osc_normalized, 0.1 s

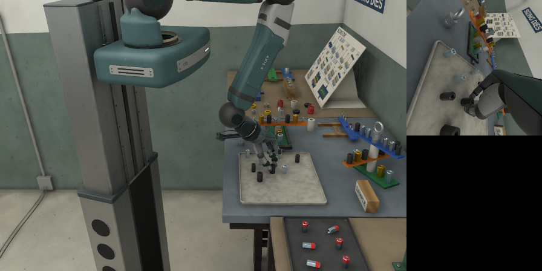R 318 217 33, 38 -14 -91, 34 94 0, 7, tips 15 30 124, 16 60 126, 7 44 74. Base. Camera 507 -787 662, -34 82 -46, 93 36 -4

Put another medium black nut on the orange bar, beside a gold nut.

[0.000, 0.000, 0.003, 0.000, 0.000, 0.000, 1.00, 0.000, 0.017, -0.002, 0.000, -0.017, -0.004, 0.000, 0.000, -0.006, 0.000, 0.000, 0.000]
